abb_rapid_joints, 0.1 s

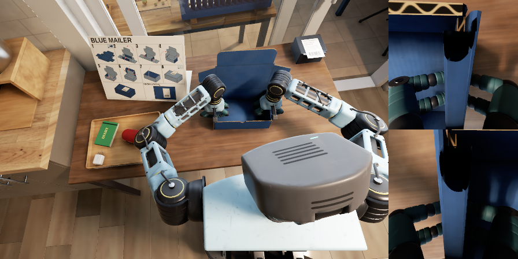R joints 61 33 -66 101 67 -100 -28, 462 -114 14, -1 1 -100, 3 100 1, 5, tips 19 -11 106, 19 10 106, -19 10 107, -19 -11 106. L joints 57 31 -61 100 64 -104 -33, 467 115 15, 0 0 -100, 2 100 0, 5, tips 19 12 107, 19 -9 106, -19 -10 106, -19 11 106. Torso joints 592. Base. Camera 29 131 859, 40 9 -91, -1 -99 -10
T_ROB_R: MoveAbsJ [60.8,33.0,-66.2,100.6,67.5,-100.2,-28.2], vmax, fine, tool0;
T_ROB_R: g_MoveTo 5.0;
T_ROB_R: Set_thumb [18.6,-11.2,106.4];
T_ROB_R: Set_index [18.6,10.0,106.4];
T_ROB_R: Set_middle [-18.6,9.7,106.5];
T_ROB_R: Set_ring [-18.6,-10.7,106.3];
T_ROB_L: MoveAbsJ [57.0,30.9,-60.9,99.5,63.5,-103.6,-32.8], vmax, fine, tool0;
T_ROB_L: g_MoveTo 4.6;
T_ROB_L: Set_thumb [18.5,11.6,106.5];
T_ROB_L: Set_index [18.6,-9.3,106.5];
T_ROB_L: Set_middle [-18.6,-9.7,106.3];
T_ROB_L: Set_ring [-18.6,10.8,106.5];
Set_torso [592.2];
Set_base [0.0,0.0,0.0];

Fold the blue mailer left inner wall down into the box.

T_ROB_R: MoveAbsJ [60.6,32.5,-67.2,100.4,66.0,-99.8,-28.2], vmax, fine, tool0;
T_ROB_R: g_MoveTo 0.0;
T_ROB_R: Set_thumb [18.6,-8.9,104.4];
T_ROB_R: Set_index [18.6,3.4,101.0];
T_ROB_R: Set_middle [-18.6,3.7,101.5];
T_ROB_R: Set_ring [-18.6,-3.1,100.6];
T_ROB_L: MoveAbsJ [56.5,30.8,-61.4,99.2,62.8,-102.9,-32.9], vmax, fine, tool0;
T_ROB_L: g_MoveTo 0.0;
T_ROB_L: Set_thumb [18.5,7.6,103.6];
T_ROB_L: Set_index [18.6,-3.4,101.4];
T_ROB_L: Set_middle [-18.6,-4.2,102.0];
T_ROB_L: Set_ring [-18.6,3.3,101.1];
